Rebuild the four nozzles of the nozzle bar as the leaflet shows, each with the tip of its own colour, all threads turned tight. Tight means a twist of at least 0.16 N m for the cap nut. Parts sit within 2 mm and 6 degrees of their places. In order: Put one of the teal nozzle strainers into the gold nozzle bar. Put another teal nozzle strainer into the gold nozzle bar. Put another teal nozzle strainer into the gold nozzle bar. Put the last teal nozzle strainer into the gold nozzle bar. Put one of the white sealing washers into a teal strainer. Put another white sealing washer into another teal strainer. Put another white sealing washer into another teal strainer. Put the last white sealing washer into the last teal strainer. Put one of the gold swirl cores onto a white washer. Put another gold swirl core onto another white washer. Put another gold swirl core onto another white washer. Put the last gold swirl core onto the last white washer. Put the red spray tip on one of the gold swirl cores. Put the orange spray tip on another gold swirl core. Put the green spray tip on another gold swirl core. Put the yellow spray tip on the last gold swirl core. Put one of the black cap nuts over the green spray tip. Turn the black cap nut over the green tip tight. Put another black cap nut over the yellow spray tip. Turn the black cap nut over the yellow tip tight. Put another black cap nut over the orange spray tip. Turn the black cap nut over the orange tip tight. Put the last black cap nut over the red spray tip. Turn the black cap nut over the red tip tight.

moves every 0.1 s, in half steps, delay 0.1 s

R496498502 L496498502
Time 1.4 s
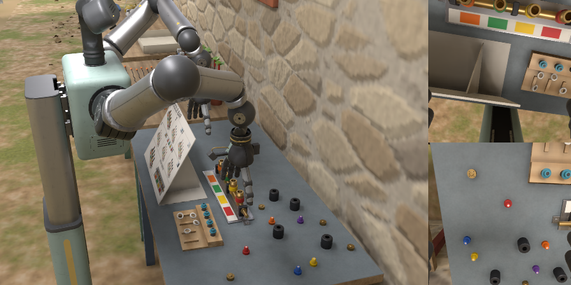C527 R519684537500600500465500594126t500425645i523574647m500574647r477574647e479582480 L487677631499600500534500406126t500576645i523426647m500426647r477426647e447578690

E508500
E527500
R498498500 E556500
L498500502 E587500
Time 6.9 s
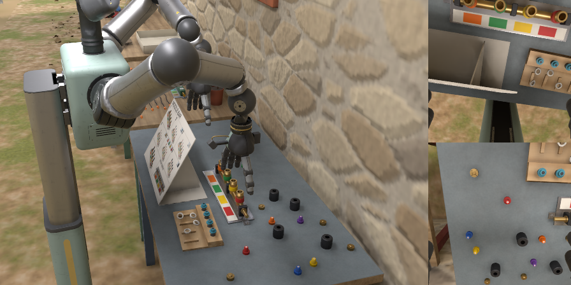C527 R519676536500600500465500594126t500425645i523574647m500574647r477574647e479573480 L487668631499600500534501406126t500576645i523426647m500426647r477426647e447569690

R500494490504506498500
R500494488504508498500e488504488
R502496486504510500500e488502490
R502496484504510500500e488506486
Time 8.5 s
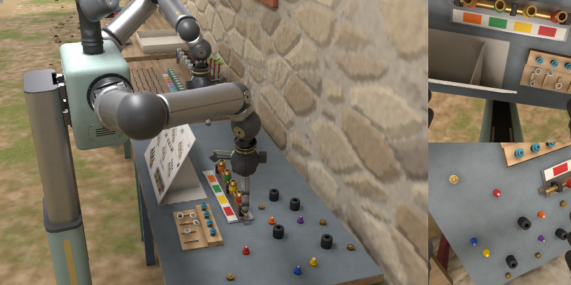C527 R521679526502596529500471596126t500425645i523574647m500574647r477574647e463594459 L487668631499600500534501406126t500576645i523426647m500426647r477426647e447569690

R494518526518506506500e504560486
R494520534518504506500e510562492
R496518540518500506500e516564496
R496516548518498506500e522564500
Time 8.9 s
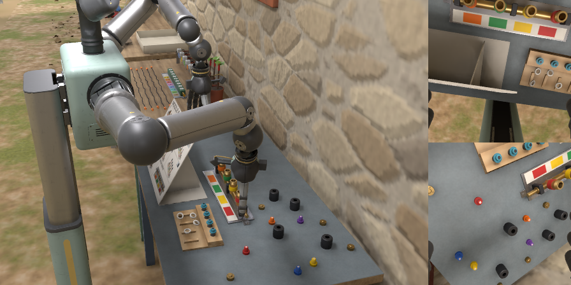C527 R521683532499591542505458590126t500425645i523574647m500574647r477574647e463606456 L487668631499600500534501406126t500576645i523426647m500426647r477426647e447569690

R496516554516496506500e530562506
R496514560516494506500
R494510566514492508500
R492506568512490506500e546550522
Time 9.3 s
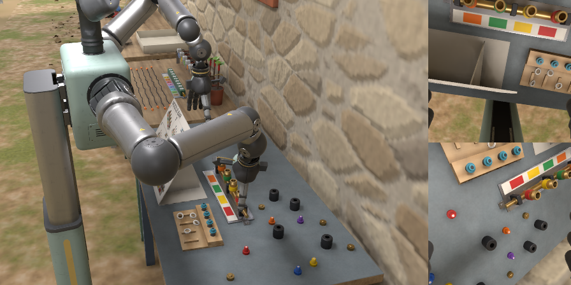C527 R521687544493584553505447585126t500425645i523574647m500574647r477574647e468619457 L487668631499600500534501406126t500576645i523426647m500426647r477426647e447569690

R494504570510488504500e548532526
R494500572508484504500e552522534
R490498574506482504500e560520540
R490496568502482502500e556512542
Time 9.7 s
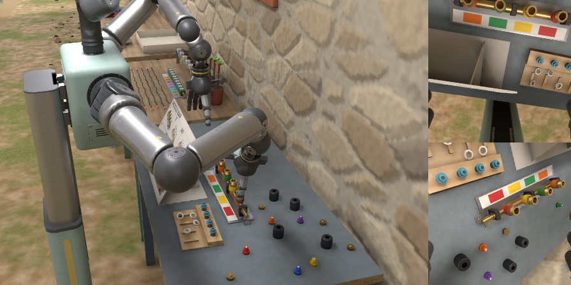C527 R519688560484580558498441581126t500425645i523574647m500574647r477574647e479627462 L487668631499600500534501406126t500576645i523426647m500426647r477426647e447569690

R490496562500482500500e558504544
R492492560498482498500e554492546
R492492554494482496500e556484550
R494492544492482496500e552476550
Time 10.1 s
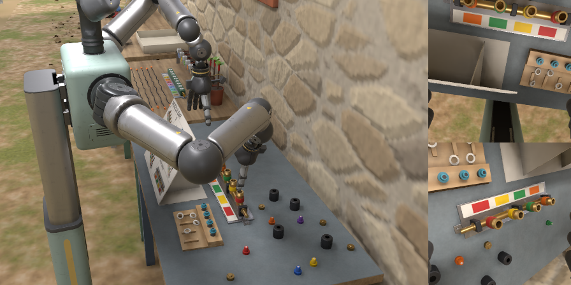C527 R518687573476580555487442580126t500425645i523574647m500574647r477574647e491627472 L487668631499600500534501406126t500576645i523426647m500426647r477426647e447569690

R494492538490484494500e544472548
R498492532488484492500e544462548
R500490524486486492500e538458548
R504488518486488492500e532450546
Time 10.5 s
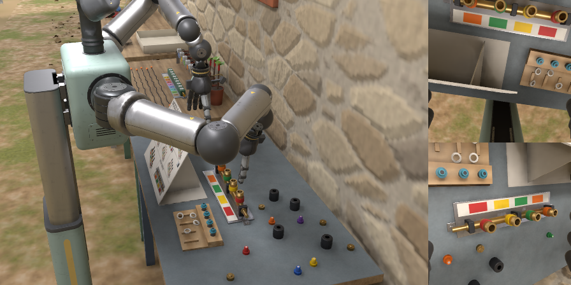C527 R518686581473585545474449582126t500425645i523574647m500574647r477574647e501621482 L487668631499600500534501406126t500576645i523426647m500426647r477426647e447569690

R508490512484488490500e528448546
R512490506482490488500e522442544
R514488500482492488500e516444542
R516482496482494488500e512444540
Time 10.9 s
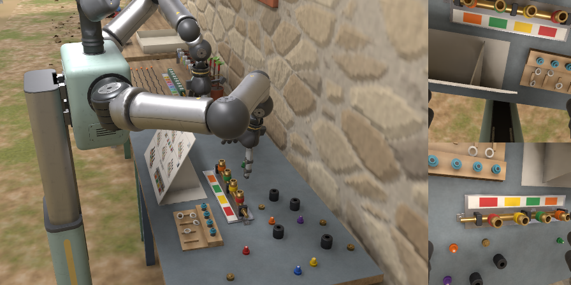C527 R520684583477592531464462585126t500425645i523574647m500574647r477574647e507610492 L487668631499600500534501406126t500576645i523426647m500426647r477426647e447569690

R518484490482494488500e508446538
R520484488484496488500e504448536
R522482486484498488500e500448532
R522480484484498488500e498452530
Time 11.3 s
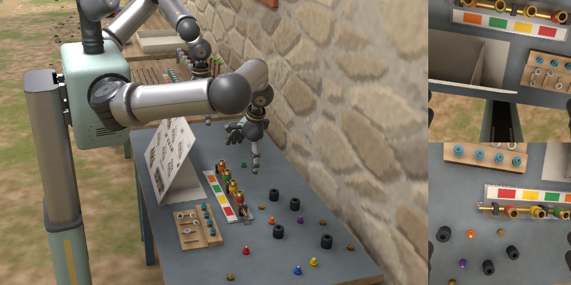C527 R525681580484597519458476588126t500425645i523574647m500574647r477574647e508598499 L487668631499600500534501406126t500576645i523426647m500426647r477426647e447569690

R522478482486500488500e494454528
R520478482486500488500e492456524
R518480482488500488500e492460524
R518480484488502490500e494468520
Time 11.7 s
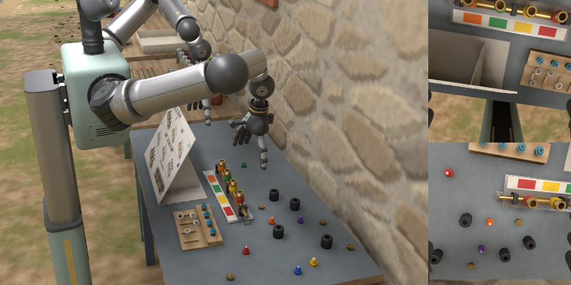C527 R531677576492599508456489589126t500425645i523574647m500574647r477574647e506587504 L487668631499600500534501406126t500576645i523426647m500426647r477426647e447569690

R516482486490502492500e494474518
R512486488492500494500e494478516
R508486490494500494500e496482512
R504488492496502496500e498486510
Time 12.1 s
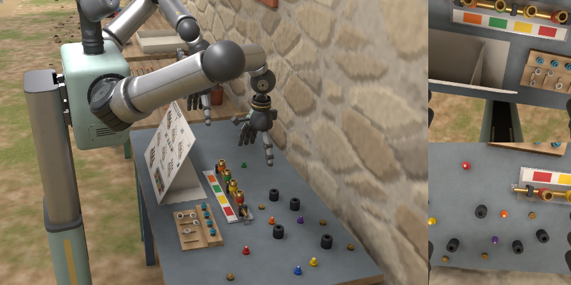C527 R535674573498600502457498590126t500425645i523574647m500574647r477574647e504581507 L487668631499600500534501406126t500576645i523426647m500426647r477426647e447569690

R502492494e498490508
R500496498498500498500e500496508
R498498500
hold
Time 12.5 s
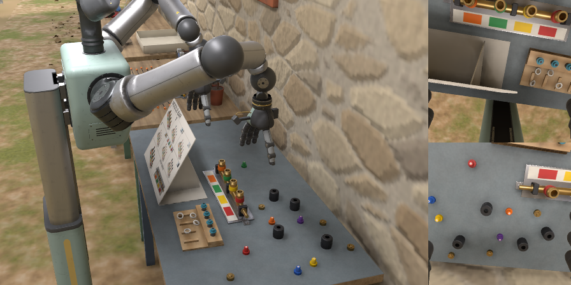C527 R536672571500600500457500590126t500425645i523574647m500574647r477574647e503578508 L487668631499600500534501406126t500576645i523426647m500426647r477426647e447569690

hold
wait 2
R494496502
hold
hold
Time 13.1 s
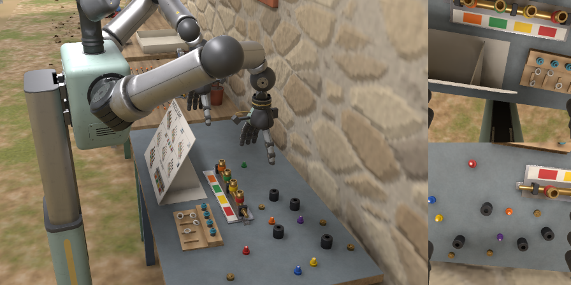C527 R535672572500600500457500590126t500425645i523574647m500574647r477574647e503578508 L487668631499600500534501406126t500576645i523426647m500426647r477426647e447569690

hold
Ri500502499r500502499
Ri500509496r500509496
Ri500514493r500514493
R496498500i500523487r500523487
Ri500516490r500516490
Ri500513491r500513491
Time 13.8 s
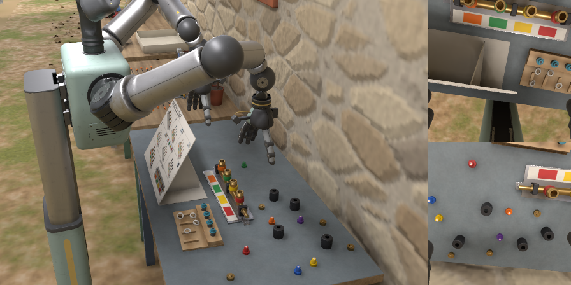C527 R535672572500600500457500590126t500425645i523587641m500574647r477587641e503578508 L487668631499600500534501406126t500576645i523426647m500426647r477426647e447569690

Ri500509493r500509493
hold
hold
R492498504t500503500m500497500 L498496510
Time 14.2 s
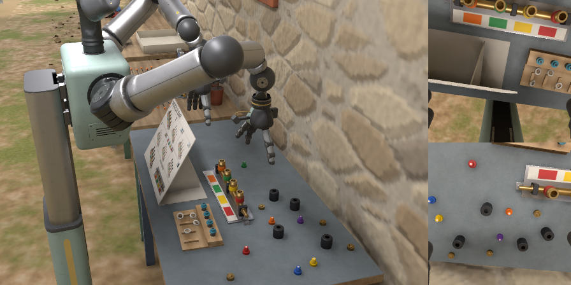C527 R535672571500600500457500590126t500424645i523602630m500574647r477602630e503578508 L487668631499600500534501406126t500576645i523426647m500426647r477426647e447569690

R486500506500498500500t500507500m500494500 L498494522500498500500
R478508510500494500500t500510500m500491500 L496500546500496500500
R472518514500492500500t500511500m500490500 L496512568500494500500
R468530518500490500500t500510500m500489500 L498524586500492498500
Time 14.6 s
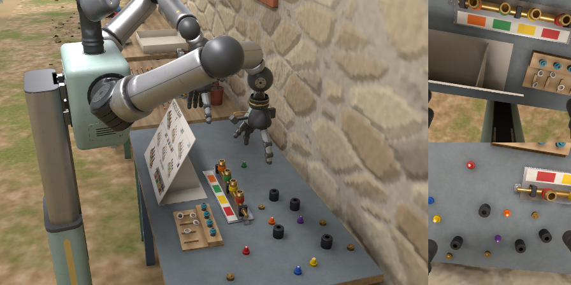C527 R533673572500600500455500589120t500430645i523602630m500568647r477602630e504579508 L487667636499600500536501407126t500576645i523426647m500426647r477426647e445569693

R464538520500488500500t500508500m500489500 L499534598500490498500
R460546522500484500500t500506499m500489499 L499538602500488500500
R456552524500480502500t500505499m500489499 L499538600500486500500e466528548
R454554522502478502500t500506499m500489499 L499540600502486498500
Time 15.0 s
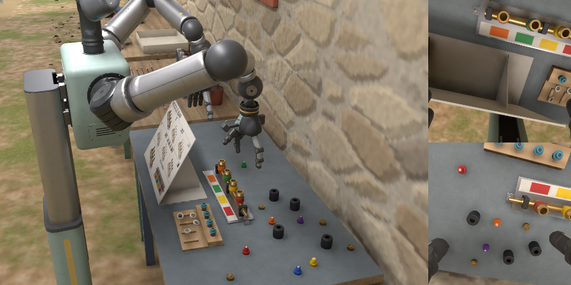C527 R526682577500600500447500585097t500440646i523601630m500555647r477601630e506582510 L487674656499600500543500410126t500576645i523426647m500426647r477426647e438575706

R454554520502476500500t500507500m500489496e516516530 L497540600502486498500
R456554522500474500500t500508500m500489491e518518536 L497540600500486500500
R456554522500474500500t500509500m500489487e520526538 L499540600500486500500
R458554522502476502500t500509498m500489488e520528536 L499542598502486498500e474550538
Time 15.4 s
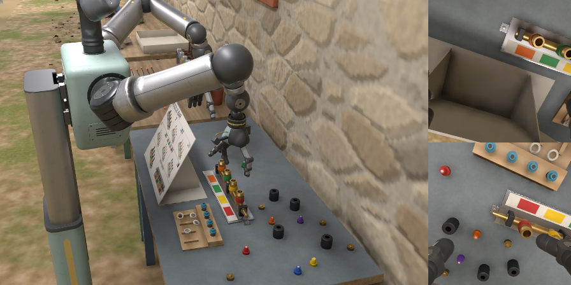C527 R516694582499600500433499574076t500447645i523601630m500541643r477601630e510586517 L488684679499600499552500415126t500576645i523426647m500426647r477426647e429582716

R458552520502476502500t500509494m500490492 L499544594502486498500e478552534
R458552520502474500500t500509492m500489497 L498550588502488500500e484546526
R458552518502474500500t500509489m500490499 L500552578502490500500e490550522
R458554518500474500500t500510488m500495500 L500548556502492498500e496546516
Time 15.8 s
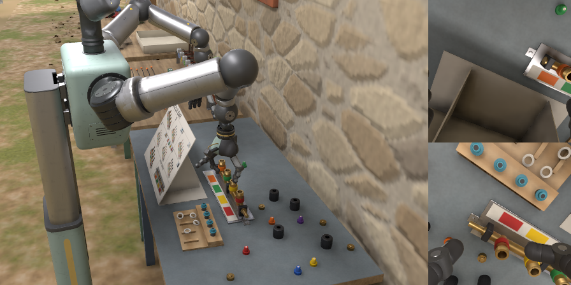C527 R507706587498600500420498560053t500457641i523601630m500528631r477601630e514592525 L488694700500600499560500420126t500576645i523426647m500426647r477426647e424593723

R458556520500474500500t500510491m500496500e518554544 L498544536
R458558520502476502500t500509495e518568532 L498530516500498500500
R460560518502478502500t500507499 L500518504500498500500e508520502
R464560516502478500500t500506500 Le506516502
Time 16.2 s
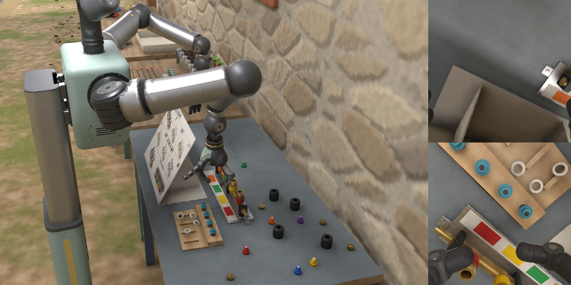C527 R498718592498600500410498543035t500469629i523601630m500521631r477601630e518603534 L488704709500600499563500423126t500576645i523426647m500426647r477426647e423600726

R468556514502482500500t500507501
R472550510502486500500t500504499i500501499m500496498r500501499
R480542508502490500500t500501500m500500499e502550516 L498498496
R488534504500492500500t500502500e502548506
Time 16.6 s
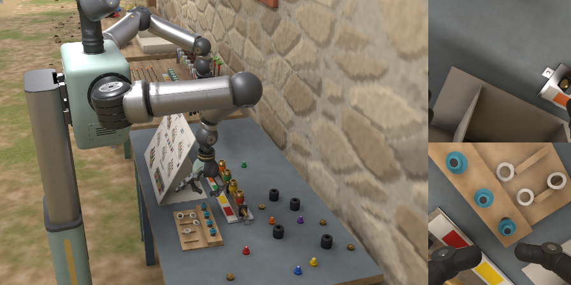C527 R491731595497600500405497530027t500476629i523601630m500520631r477601630e519613543 L488705709500600500564500423126t500576645i523426647m500426647r477426647e422602726

R492528500500494500500t500501499i500501499m500497499r500501499e502540500
R496518498502496500500t500501500i500502498m500501501r500502498
R498510498t500501500
R498504498
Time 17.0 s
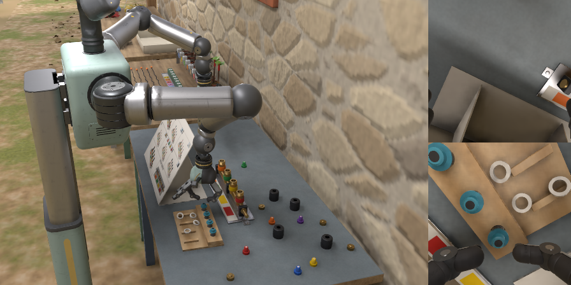C527 R489738596497600501403497526024t500477629i523601631m500518630r477601631e519621544 L489705709500600500564500423126t500576645i523426647m500426647r477426647e423602726

Ri500503497r500503497
R498500498
hold
hold
hold
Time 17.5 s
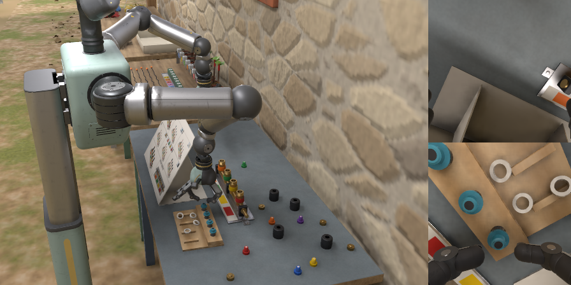C527 R489739596497600501403497526025t500478629i523601631m500520631r477601631e519622544 L488705709500600500564500423126t500576645i523426647m500426647r477426647e423602726

R500498496 L498496496
R500498494
L498496496
hold
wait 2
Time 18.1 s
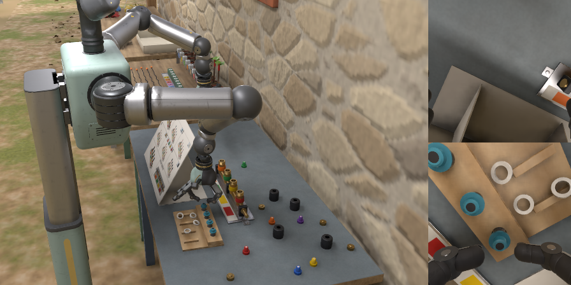C527 R489738596497600501403497526025t500478629i523601631m500520631r477601631e519622543 L488705709500600500564500423126t500576645i523426647m500426647r477426647e422602726

R500506502
R500514506
R498520506
R500520504
R500516502500500500500
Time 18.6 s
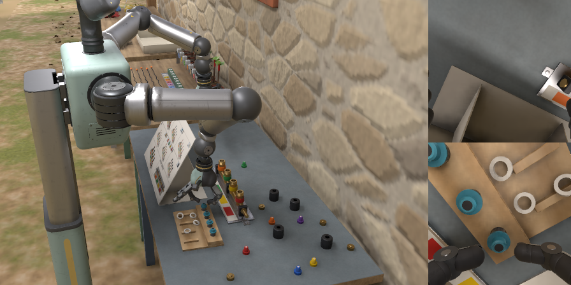C527 R490741597497600501403497526025t500478629i523601631m500520631r477601631e519624545 L488705709500600500564500423126t500576645i523426647m500426647r477426647e422602726

R498508500
R498502498
hold
Rt500504500i500502498m500496500r500502498
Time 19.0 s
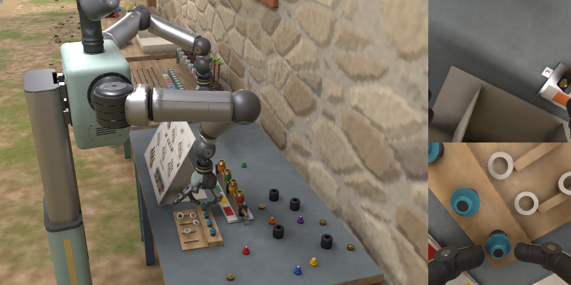C527 R490744598497600501403497526025t500478629i523601631m500520631r477601631e519626546 L488705709500600500564500423126t500576645i523426647m500426647r477426647e422602726

Rt500505500m500495500
Rt500505500m500495500
Rt500504500m500495500
Rt500503500m500495500
Rt500503500m500495500
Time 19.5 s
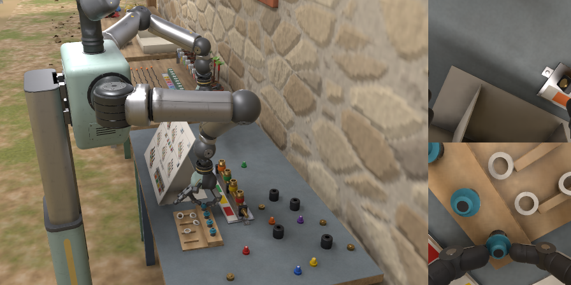C527 R490744598497600501403497526016t500482629i523600632m500515631r477600632e519626546 L488705709500600500564500423126t500576645i523426647m500426647r477426647e422602726

Rt500503500m500495500
Rt500500499m500498499
Rt500502498i500501499m500495497r500501499
Rt500503497i500497502m500492495r500497502 L498498496
